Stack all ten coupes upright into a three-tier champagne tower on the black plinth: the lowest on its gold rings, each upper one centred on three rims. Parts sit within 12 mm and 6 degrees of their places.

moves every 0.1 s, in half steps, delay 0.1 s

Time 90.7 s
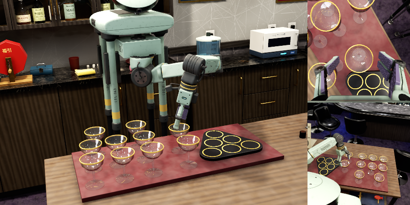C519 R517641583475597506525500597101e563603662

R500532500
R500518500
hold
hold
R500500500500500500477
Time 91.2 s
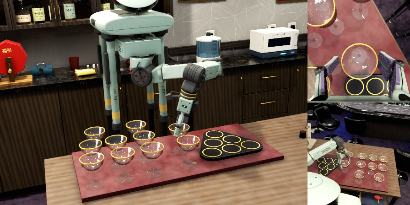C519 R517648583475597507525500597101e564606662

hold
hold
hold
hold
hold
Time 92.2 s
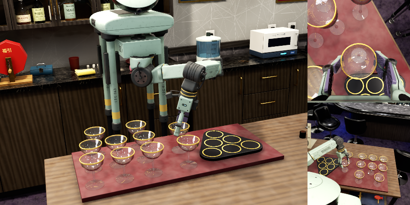C519 R517646583475597507525500597083e563604662

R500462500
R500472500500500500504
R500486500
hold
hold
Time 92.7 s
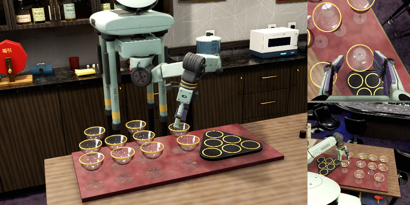C519 R517638583475597506525500597078e562601662

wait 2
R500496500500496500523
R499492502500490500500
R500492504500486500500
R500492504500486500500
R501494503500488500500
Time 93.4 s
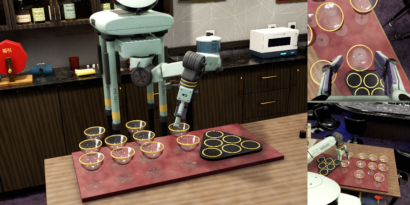C519 R517637584474597504517500599092e563600664

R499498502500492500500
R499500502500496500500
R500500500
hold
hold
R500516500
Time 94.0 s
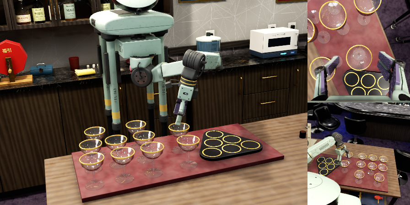C519 R517636584474597503512500599101e563600664

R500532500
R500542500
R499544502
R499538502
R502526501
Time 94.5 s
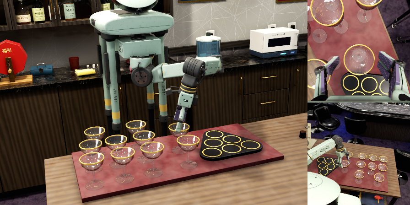C519 R516645584474597503512500599101e564604665

R502512501
hold
hold
R500500500500500500477
hold
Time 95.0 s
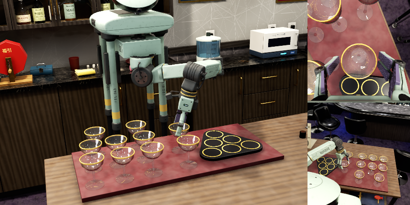C519 R517648584474597503512500599100e565606665

hold
hold
hold
hold
hold
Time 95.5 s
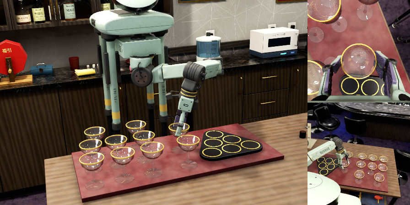C519 R517648584474597503512500599083e565606665

R500500500500500500494
R500496500
R500486500
R500474500
R500464500
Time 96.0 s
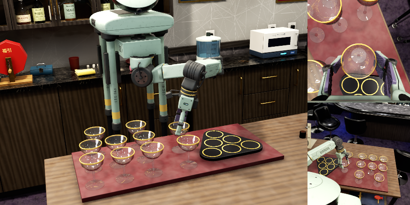C519 R517645584474597503512500599083e564604665

R500460500
R498466499
R498478499
R500490500
hold
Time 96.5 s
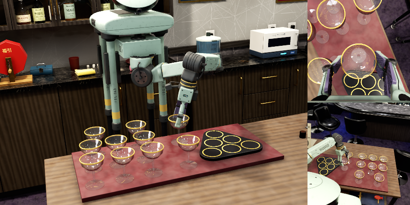C519 R517638584474597503512500599083e563601664

hold
R518498499500496500500
R539496500500488500500
R564494498500480500500
R581496499500472500500
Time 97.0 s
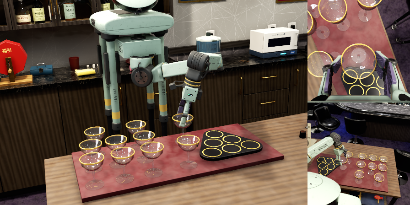C519 R525637584474597501503500600083e565601668

R588496500500468500500
R588496500498464499500
R588496500499462497500
R583496500501462498500
R581496499500462500500
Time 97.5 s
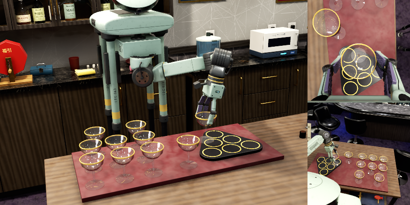C519 R549636584475597492470500595083e567600676

R581496499500464500500
R586498499501464498500
R586498499499464497500
R583500500498466499500
R581502499500468500500
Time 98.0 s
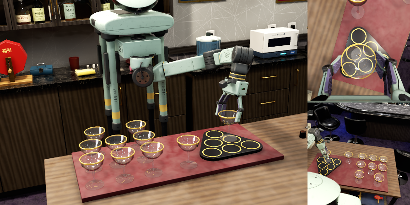C519 R572636584479596484439500580083e567600679

R571504499501476498500
R557506499499484497500
R551510499498490499500
R548516500
R533524499
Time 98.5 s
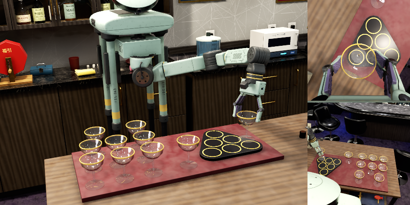C519 R589639584481596481429500570083e567601676

R518530499501500498500
R506526501
R502518501500500500518
hold
R500502500
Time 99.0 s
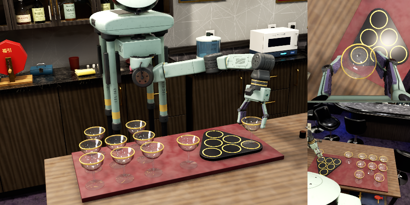C519 R591645584482597482429500570087e567604676

hold
hold
hold
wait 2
R500482500
R493464497
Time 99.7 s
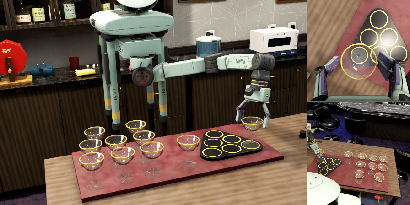C519 R591643584482597482429500570101e567603676

R465456485
R436460472
R417474461
R411488458
R409494458500500500500
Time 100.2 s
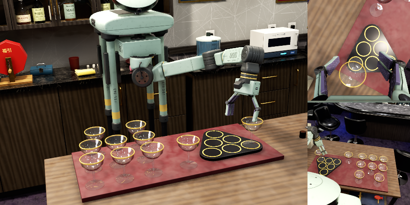C519 R574635576482597482428500570101e565598672

R409496458e489486475
R407500459
R407502459
R407502459
R409502458
